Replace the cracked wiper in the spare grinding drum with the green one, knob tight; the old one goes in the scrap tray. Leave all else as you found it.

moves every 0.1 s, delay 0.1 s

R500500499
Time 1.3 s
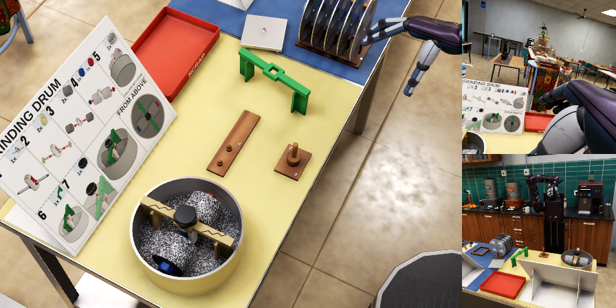C557 R557679405443581486441471575080t513490603i518589604m503590605r489590602l476588586e639653446

hold
Ri501500500r500491501l500498501
Rm501500500r500464495l502480506
Ri502500500m502500500r502447472l505455497
Rr502458456l506449473
Rr502482464l503470461
Rl501491470
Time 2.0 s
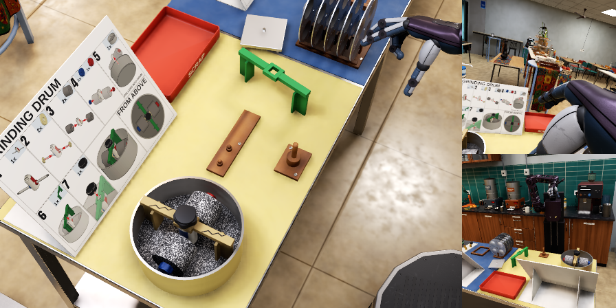C557 R557680405443581486441471575080t513490603i520589604m505590605r491536575l481541581e639653446

Rl500500489
Rr500501496l501500496
R500498499
R500493499r500500498e500493500
R500487499e500486500
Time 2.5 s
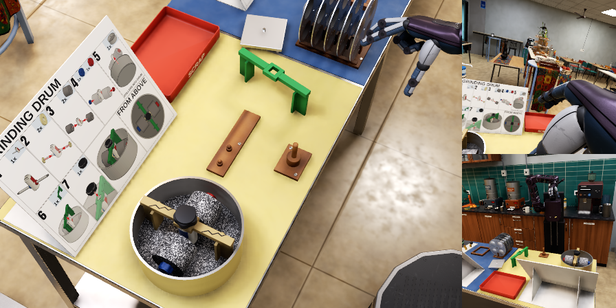C557 R557679405443581486441471575080t513489603i520589604m505590605r492534556l482532551e639653446

R500480498e500479500
R500475498e500477499
R500471498e500477499
R500473499e500478500
R500476499e500478500
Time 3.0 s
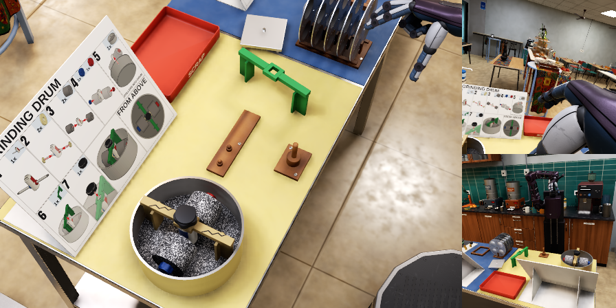C557 R557669405443581486441471575080t513489603i520589604m505590605r492533556l482532551e640644446

R499479499e500478500
R499479499e500478500
R500478499e500478500
R500479499e500478500
R500479499e500478500
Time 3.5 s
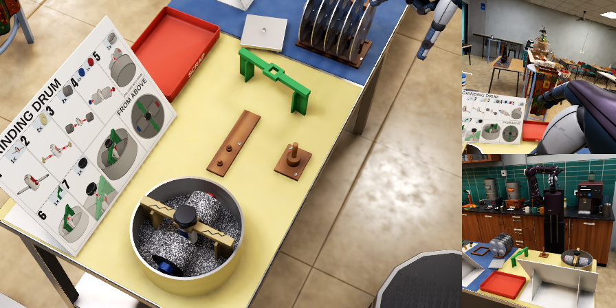C557 R557658405443581486441471575080t513489603i520589604m505590605r492533556l482532551e640633446

R500479499e500478500
R500478498e500478500
R500478498e500478500
R500478498e500478500
R500479499e500478500
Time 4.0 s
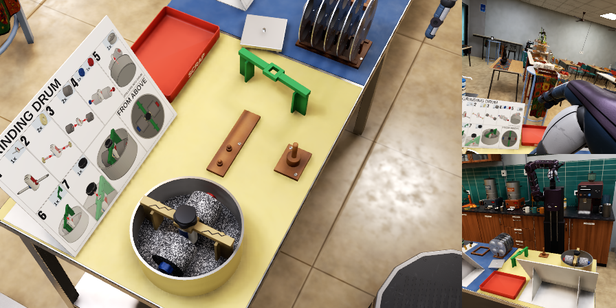C557 R557647405443581486441471575080t513489603i520589604m505590605r492533556l482532551e640622446

R500483499e500478500
R499489499e500483501
hold
R500499499
hold
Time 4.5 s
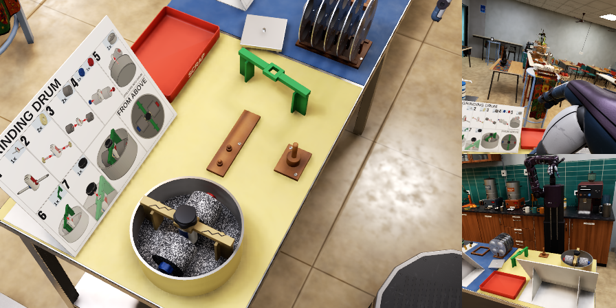C557 R557640405443581486441471575080t513489603i520589604m505590605r492533556l482532551e639613446

hold
hold
hold
R499501498
R498506495497498498500
R497513491493496495500
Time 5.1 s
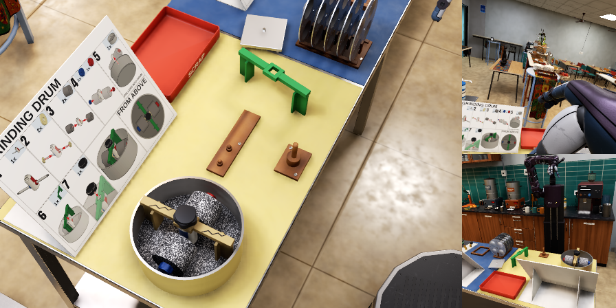C557 R557640405443581486441472575080t513489603i520589604m505590605r492533556l482532551e640614446

R496521486488494493500
R496528481484493490500
R497534476479491487500
R500536471474490484500
R504538466469490482500e473520521
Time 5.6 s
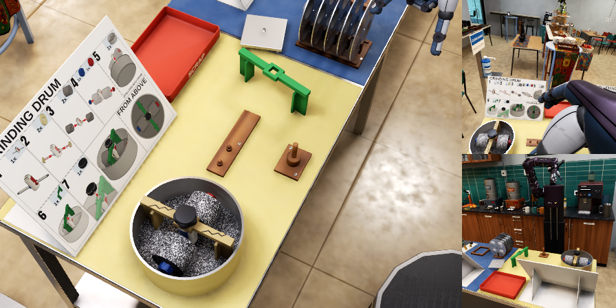C557 R556653396460582459430501571080t513489603i520589604m505590605r492533556l482532551e632617451

R508536463464491479500e471524523
R512531462460493477500
R515523462456495473500
R515514464452497470500
R513505470450500468500
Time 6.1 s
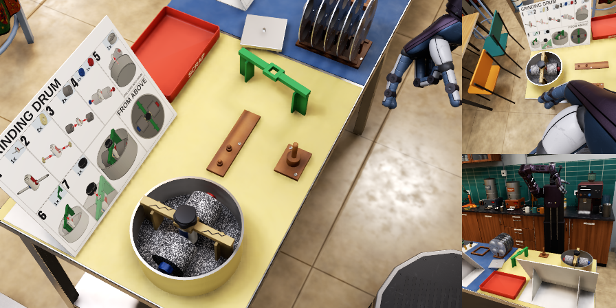C557 R563667377494548412437566540080t513489603i520589604m505590605r492533556l482532551e617630462

R509496479448504465500
R502489490447508462500
R493486502447511459500
R483488514447514457500
R473493527449516455500
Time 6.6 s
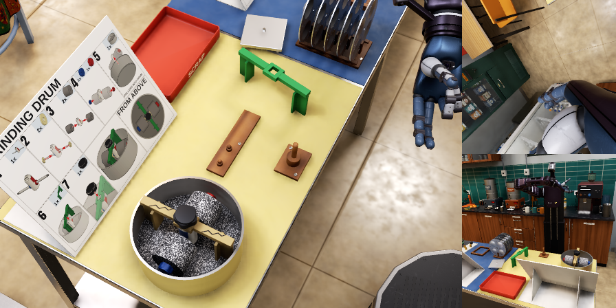C557 R564661371486466407493594467080t513489603i520589604m505590605r492533556l482532551e604657476

R465503539451519453500
R461517548454520452500
R461532555456522452500
R463546558460523452500e522563515
R469560559463523452500e527557513
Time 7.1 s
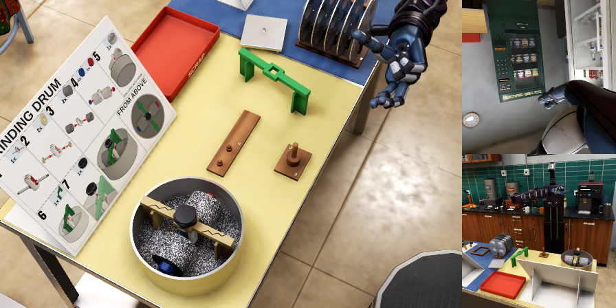C557 R543667394422450462525530408080t513489603i520589604m505590605r492533556l482532551e606689486

R478571557467522453500e530552510
R489577553470522456500e533546508
R499582548474522457500e534541506
R509581542478521459500e534534505
R517578536481519462500e533528504
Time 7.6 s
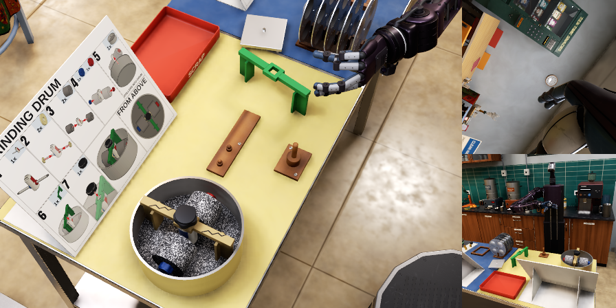C557 R535705422402516508488473404080t513489603i520589604m505590605r492533556l482532551e621713491

R523571530484517466500e531522503
R526562524486515470500e528518502
R527554519489513473500e525514502
R526544514492511477500e521510501
R523534510494509482500e517506501
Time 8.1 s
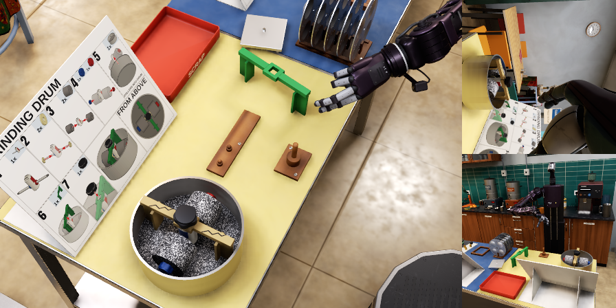C557 R547739437428566520449469420080t513489603i520589604m505590605r492533556l482532551e635724493

R518525507496507487500e513504501
R512516504497504491500e508503501
R506507501
hold
hold
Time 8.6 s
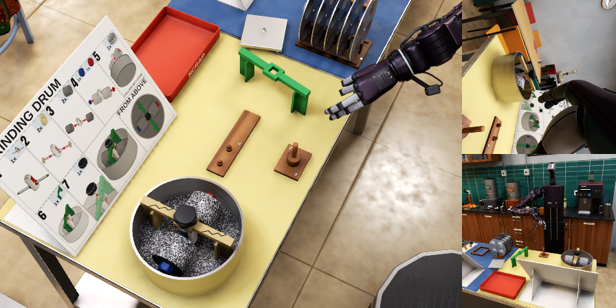C557 R554749440442579522437474426080t513489603i520589604m505590605r492533556l482532551e641727493

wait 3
R500500498
hold
R500500498
hold
hold
B501500501
B507500506
B519501516
B532501527
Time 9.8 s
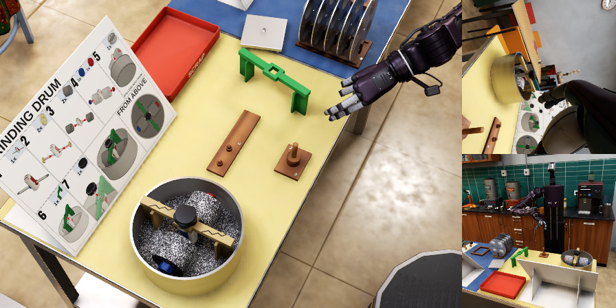C557 R553748439442579521438474426080t513489603i520589604m505590605r492533556l482532551e639727493

B543502537
B552503545
B557503550
B562504554
B563504555
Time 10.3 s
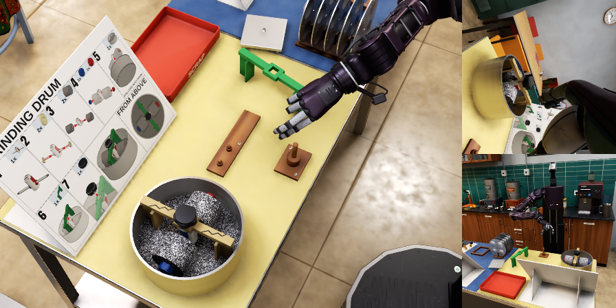C557 R524749427440579513449474418080t513489603i520589604m505590605r492533556l482532551e601727493

B561504553
B557503550
B550503544
B540502535
B529501525
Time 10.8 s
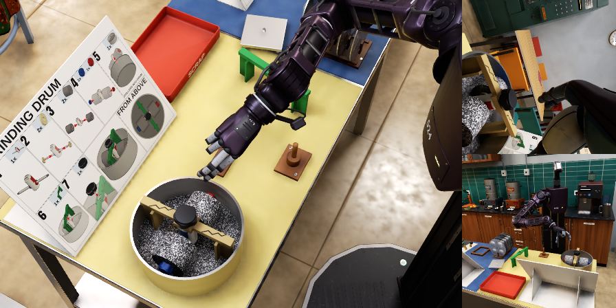C557 R487749405439579501465474410080t513489603i520589604m505590605r492533556l482532551e552727485

R504498499 B516500514
hold
hold
hold
hold
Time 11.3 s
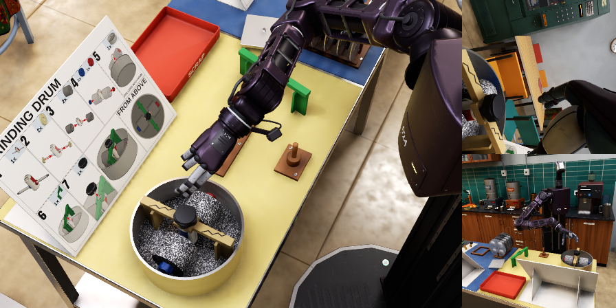C557 R479748399438579498470474408080t513489603i520589604m505590605r492533556l482532551e539727481

hold
hold
hold
hold
R500500497499502498500t500510501i500492501m500489500
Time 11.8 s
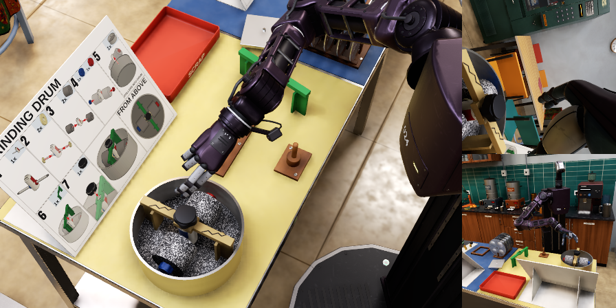C557 R479749399438579498470474408080t513489603i520589604m505590605r492533556l482532551e539727481

R499501495498505495500
R497502493497509491500i500494501m500495500
R497502491497511488500t500504500m500499500
R496502490496513487500t500514501i500492501m500493500r500501498l500500498
R496503490496514486500t500505501i500499500m500498500r500501500l500500499
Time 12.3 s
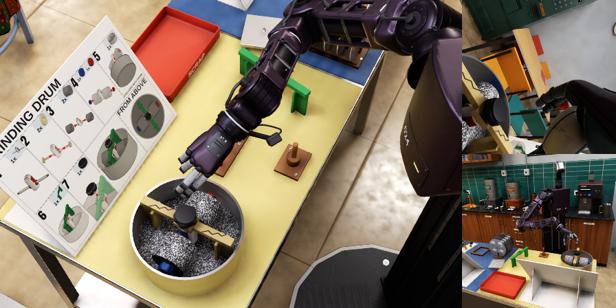C557 R478750397447585501458475413068t513500604i520581606m505581605r492533556l482532551e536729477

R496503490496514486500t500497500i500500499
R496503491496514486500r500500501l500500501
R496503491495514486500
R496503490495514486500e486499484
R496503490496513486500e484493487
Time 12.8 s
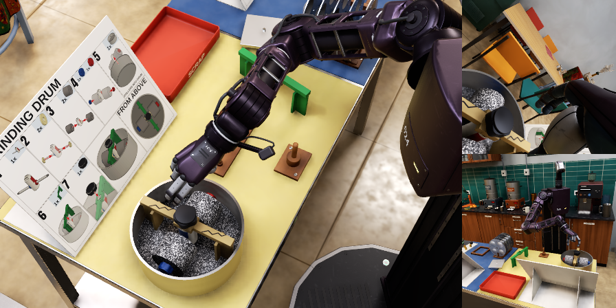C557 R477752393470595505433483427065t513501605i520578605m505578605r492534556l482532550e530733467

R496503491496513486500e483489489
R496504491496513486500e485489490
R497503492496512488500e486488492
R498502493497509491500e489490494
R499501496498506494500e493493497
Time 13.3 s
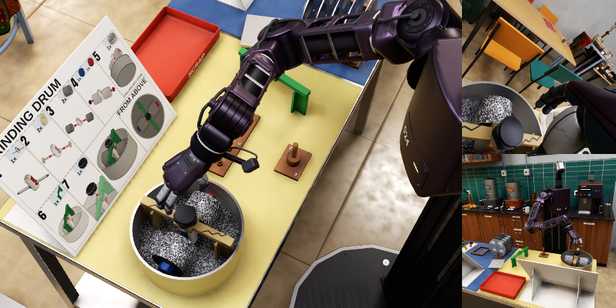C557 R475754388494600502417496445065t513501605i520579605m505578605r492534556l482532550e523729461

R500500498499504497500e497496498
hold
R501500499500500500500
hold
hold
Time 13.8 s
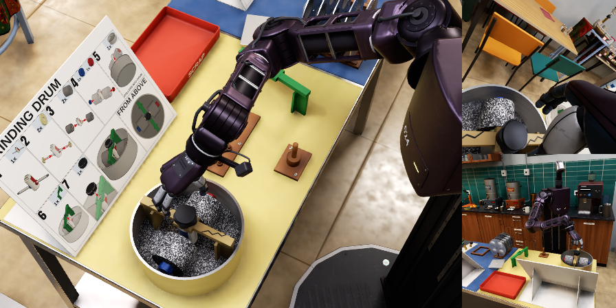C557 R475754387500600500413500450065t513501605i520579605m505578605r492534556l482532550e521727460

R500508498t500502500i500497500m500498500e499498502
R500517497t501516500i500491500m500492499r500500498l500501499e499497503
R500524497t500503500i500497500m500498500r500500499l500501500e500497503
R500526497t501518498i499490500m500490499r500500498l500500499e501499502
R501523498t499495499i500502500m500501500r500500501l500500501e502502501
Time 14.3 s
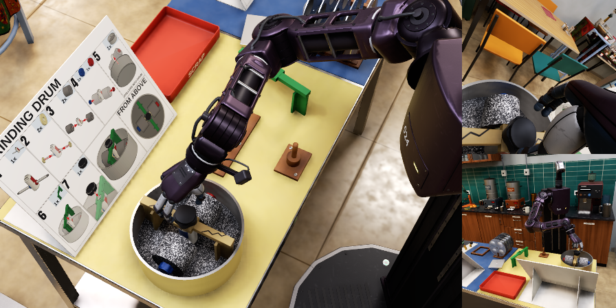C557 R475761387500600500413500450052t513509605i520573605m505574605r492534555l482533550e521726460

R501518498
R501510499t499489500
Rt500494500
Rt500498500
hold
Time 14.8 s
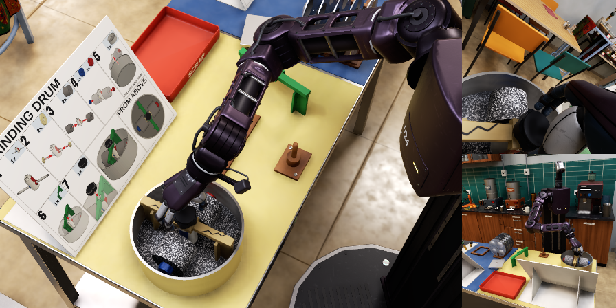C557 R475767386500600500413500450058t512503604i520574605m505574605r492534556l482533551e522727460

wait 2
R501500499t500507500i500494500m500494500
Rt500513500i500488500m500488500
Rt500512500i500488500m500488500
R501500499t501504500i500498500m500499500l501500499
Rt502519497i499493499m500494498r500500498l501500498
R501500499500497500500t503534490i498485497m500486495
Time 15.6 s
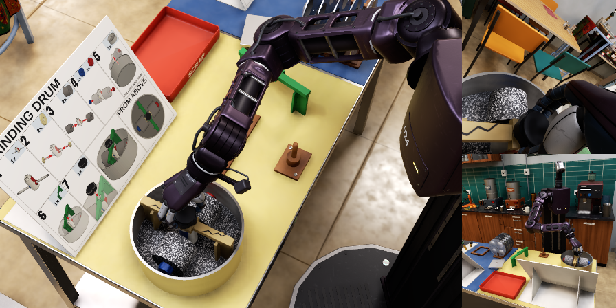C557 R475767386500600500413500450043t512511605i520566605m505566605r492534555l482533550e522727460

R500500499500483500500t504540486i498481496m499482494r500500497l500500498
R500500499500466500500l500500498
R500500499500457500500t503540484i498478494m500479493r500500498
R500500499500455500500r500500498l501500498
R500500499500455500500t503539485r500500498
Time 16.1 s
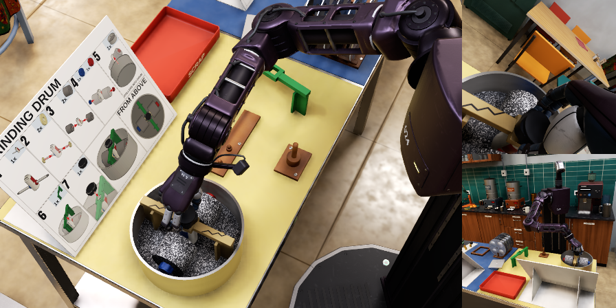C557 R475767386500600500443500418039t513514604i519566605m505566605r492534552l482533547e520722464

R500500499500455500500t502538486i499480495m500481494r500500498l500500498
R500500499500455500500t502535488i499481496m500482495r500500498l500500498
R500500499499458500500t501533490i498483497m500484496r500500498
R500500499499472500500t501530491i498484497m499485496r500501498l500501498
R501500498500487500500t501528492i498485497m499486496l500501499
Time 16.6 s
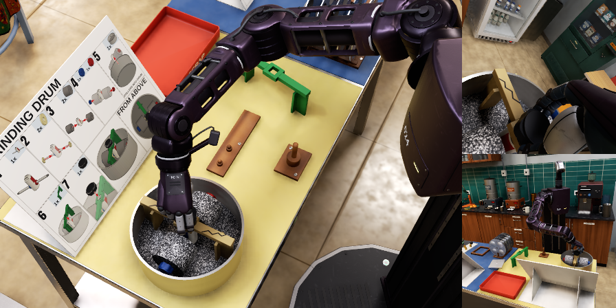C557 R475767386500600500512500401040t513513605i520566605m506566605r492534549l482533544e515718458

Rt501527493i498486497
Rt500526493m500487496r499501499l500501499
Rt501528492m500486496
R500499499t500515498i499493499m500493499
Rt500501500i501500500m500500501r501499501l500499501
R500498499t500498500i500502500m500502500
R501496499t500497500i500504500m500504500
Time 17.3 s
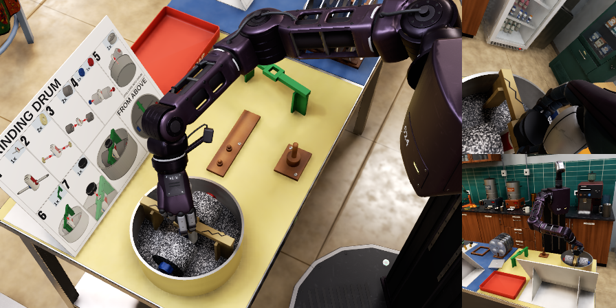C557 R475767386500600500518500402043t513511605i520566605m505566606r492534548l482534543e514718455

R496495492500502500500t500490499i499510500m500510499r500500501l500500501
R488496479500504500500t500489499i500510500r500500502l500500503
R485498469500506500500t500494500i500505500m500505500r499500504
R491499467500506500500t500500501l501498503
R502499470500506500500t500506501i500499500l501499503
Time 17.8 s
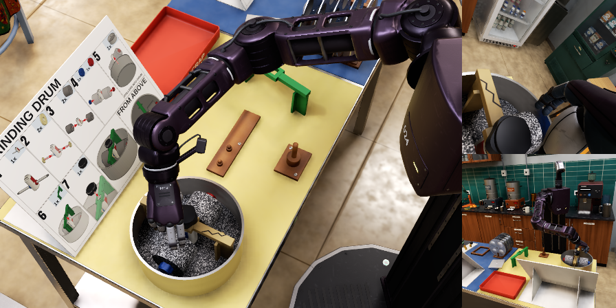C557 R470766379500600500512500401067t512496604i520576605m505576605r492534551l481534546e511717449

R512499475500506500500t502509501r500500502l501499503
R520499483500507500500t504509501
R524500494500507500500t506507501r500500502
R523500506500507501500t505502500r500500502
R518500515500507500500e508499526
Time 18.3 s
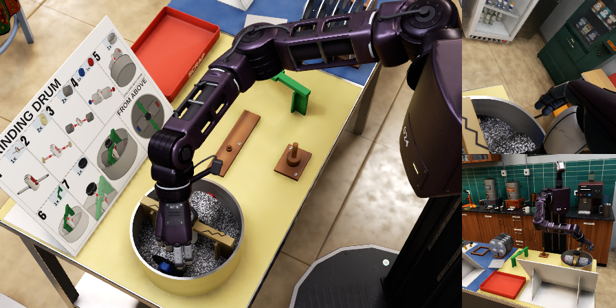C557 R477766371500600500502500400056t512507605i520576605m505576605r492534554l482532550e511718447

R508500520500507500500t501497500
R498500524500507500500t500492500
R488500523500506500500t497489500
R478501518500506500500t493488499
R472500507500506500500t490489499
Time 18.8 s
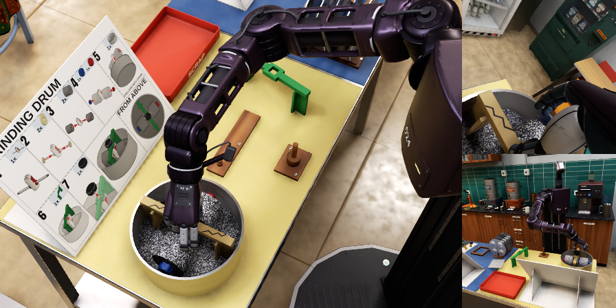C557 R478765380500600500490500401057t523506605i520576605m505576605r492534555l482532550e515718457

R470500494500506500500t489495500
R476499482500506500500t488503500
R486499474500506501500t489508500
R499499473500506501500t494510500
R510499477500506501500t500509501
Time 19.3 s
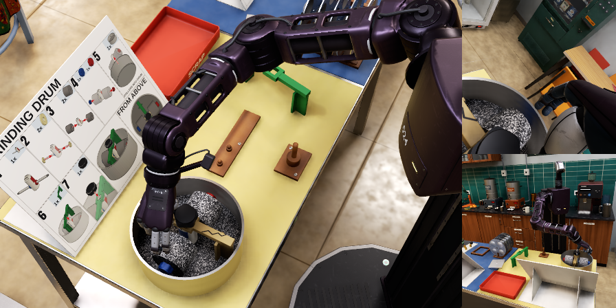C557 R467766376500600500479500402065t506498603i520576605m505576605r492534555l482532550e512717451

R517498486500507500500t502506501
R521499495500507500500t504503501
R522500505500507500500t506501501e506499518
R519500515500506500500t508497501
R510500522500507500500t508493500
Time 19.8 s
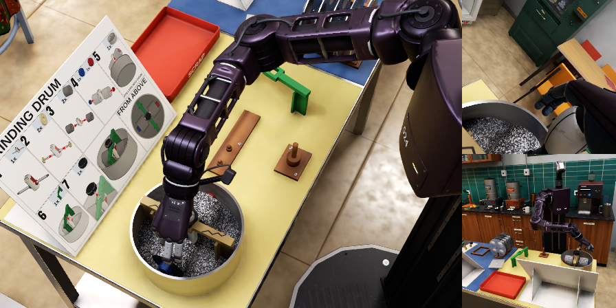C557 R475765372500600500469500405051t508512604i520576605m505576605r492534555l482532550e512718452

R499501527501507500500t505488500
R487501525501507500500t499486499
R478501519500506500500t493487499
R472500509500506500500t489490499
R470500496500506500500t488499500
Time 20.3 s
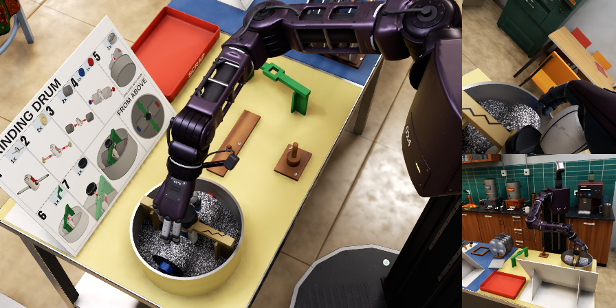C557 R472765382500600500458500409068t524495603i520576605m505576605r492534555l482532550e515717460

R475499484500506500500t490505501
R485499475500506501500t491510501
R498499473500506501500t497511501
R510499477500507501500t501510500
R518499486500507500500t504507500
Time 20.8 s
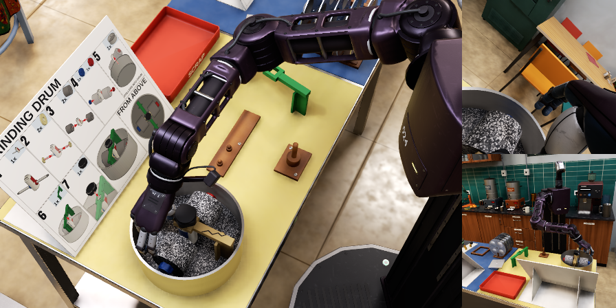C557 R464765374500600500449500414062t505501604i520576605m505576605r492534555l482532550e512717451

R523499496500507500500t505503500
R522500506500506500500t506500501
R518500515501506500500t506496501
R510500523501507500500t504491501
R500501528501507500500t500487501
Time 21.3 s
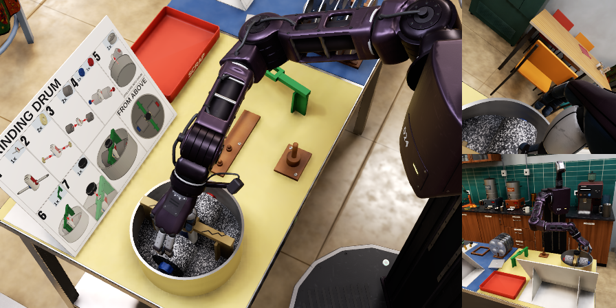C557 R473765375500600500440500420049t516514604i520576605m505576605r492534555l482532550e514719455

R488501526500507500500t495486500
R477501521500506500500t492487499
R471501510500506500500t488494499
R470500497501506500500t487503500e490494485
R475500484501506501500t488509501
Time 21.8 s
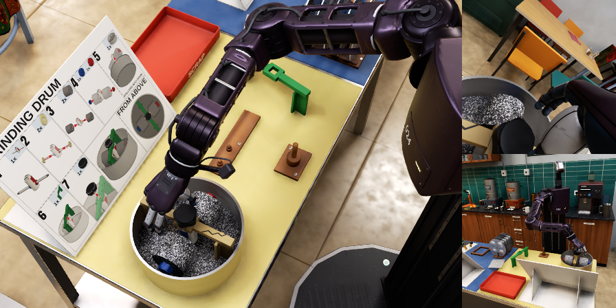C557 R467765385501600500431500428073t517490603i520576605m505576605r492534555l482532550e516719460

R485500475500506501500t493511501
R498499475500506501500t499510501
R510498479500507501500t504508501
R518498487500507501500t505505501
R523499496500507500500t506501500
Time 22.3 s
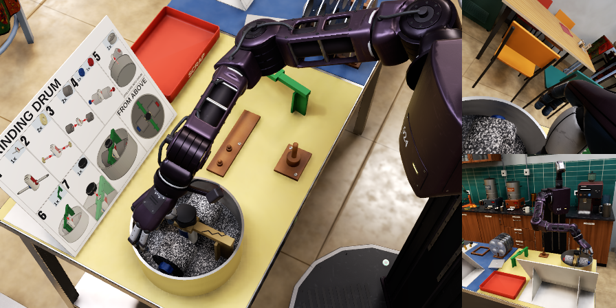C557 R464765375500600500423500436056t506507604i520576605m505576605r492534555l482532550e513719450

R522500507500507500500t506497500
R519500516500507500500t505492500
R511500524501506500500t502487500
R500500529501506499500t497486500
R488501527501506500500t492488500
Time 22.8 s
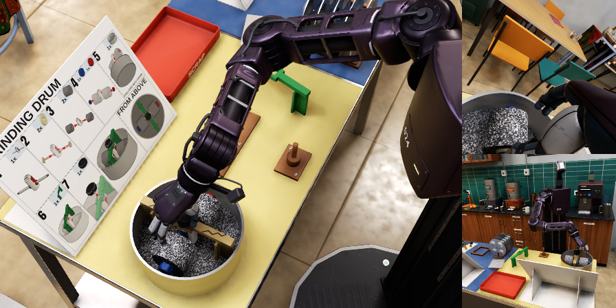C557 R472765380500600500417500445055t523508604i520576605m505576605r492534555l482532550e516722456

R478501521501506500500t490493500
R476501513500505500500t488502500
Rt489508501
Rt489511500
Rt494510500
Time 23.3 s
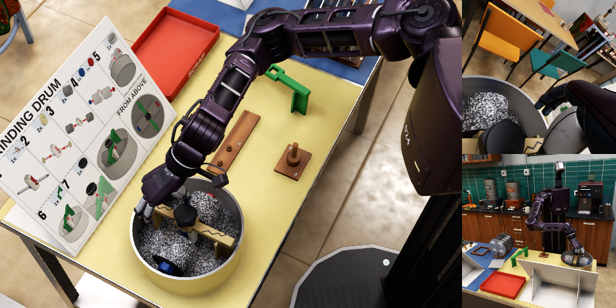C557 R465765388501600500412500452067t511496603i520576605m505576605r492534555l482532550e517721459

Rt498509500
R499499498t501506500
R492499494t503504501
R486499487t504502501e491495485
R487500480t505501501
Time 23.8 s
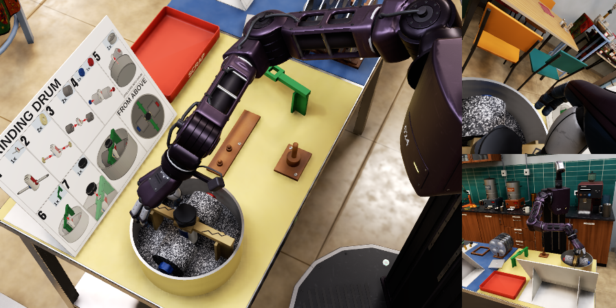C557 R463765386500600500413500451057t507506604i520576605m505576605r492534555l482532550e516721457

R494500476t505499501
R506499477t504497500
R515499481t502497500
R522499490
R525500499t500496500
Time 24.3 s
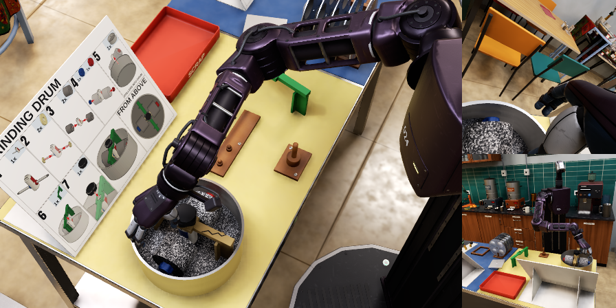C557 R463765376500600500413500451056t513507605i520576605m505576605r492534555l482532550e513721449

R523500510t500494500
R518500519t498490500
R507500525t495489499
R496500526t491490499
R484500522t489494499
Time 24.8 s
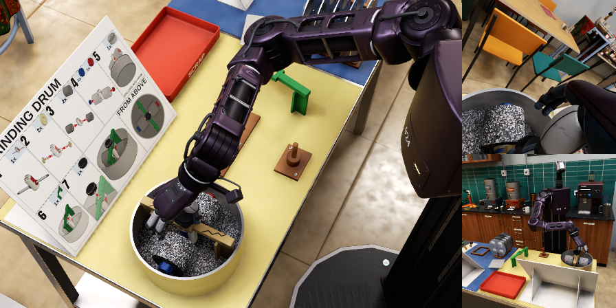C557 R471765381500600499413500452064t523499604i520576605m505576605r492534555l482532550e516722456

R476500514t488502500
R472500502t487508500
R474500489t492512500
R484499478t498511500
R492499475t502507500e490497479
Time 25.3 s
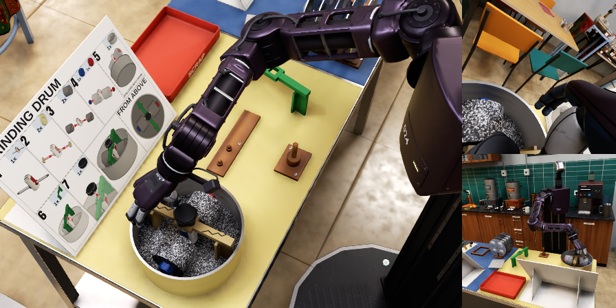C557 R461765384501600500413500451063t506501603i520576605m505576605r492534555l482532550e515720456

R491499481t505502501
R486499491t506499501
R487501510
R495501526
R510501534
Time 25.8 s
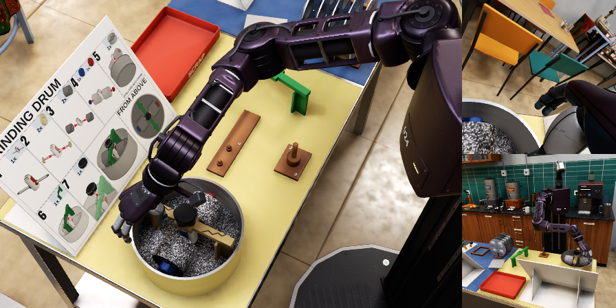C557 R455765381501600500413500451060t512503604i520576605m505576605r492534555l482532550e512719448

R523500531
R534500519
R538500506
R537501490
R531501480
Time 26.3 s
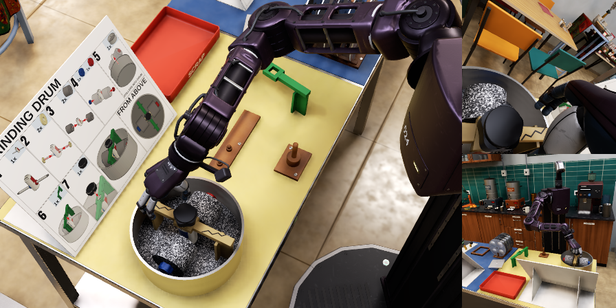C557 R468765391500600500413499451060t512503604i520576605m505576605r492534555l482532550e519720463

R519501483
R509500491
hold
hold
hold
